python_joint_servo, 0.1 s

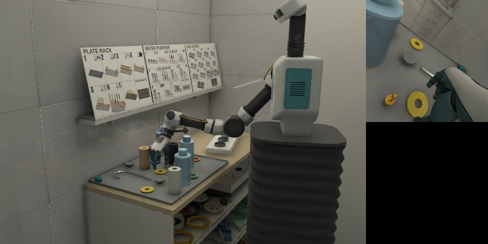R joints 35 -4 66 30 -82 -60, 573 -103 46, 0 1 -100, 46 89 1, 44, tips 15 6 124, 15 87 125, 6 43 74, -10 40 66, -21 39 59. Torso joints 425. Base. Camera 162 1466 654, 18 -95 -24, -98 -19 0
arm.servo_j([0.615, -0.062, 1.156, 0.517, -1.434, -1.045])
arm.gripper.move(0.044)
arm.move_thumb(0.015, 0.006, 0.124)
arm.move_index(0.015, 0.087, 0.125)
arm.move_middle(0.006, 0.043, 0.074)
arm.move_ring(-0.010, 0.040, 0.066)
arm.move_little(-0.021, 0.039, 0.059)
torso.move(0.425)
base.move(0.000, 0.000, 0.000)

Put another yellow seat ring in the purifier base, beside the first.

arm.servo_j([0.621, -0.061, 1.104, 0.515, -1.395, -1.070])
arm.gripper.move(0.045)
arm.move_index(0.015, 0.088, 0.125)
arm.move_little(-0.022, 0.039, 0.059)
